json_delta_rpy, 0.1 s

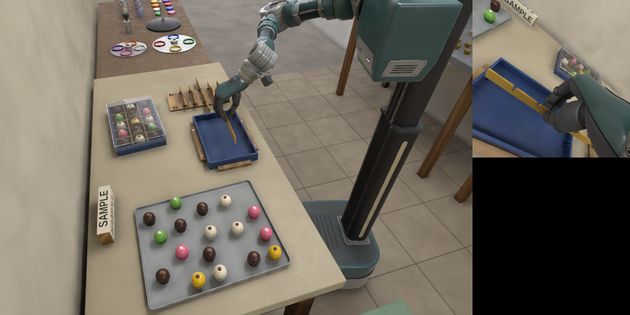R 510 5 940, 9 3 -100, 96 26 10, 0, tips 15 40 124, 23 54 125, 6 53 125, -10 43 56, -22 42 51. Base. Camera 507 874 1559, -3 -73 -68, -100 3 0

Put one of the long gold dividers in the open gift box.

{"arm": {"position": {"x": -2.2, "y": 1.7, "z": -8.5}}}
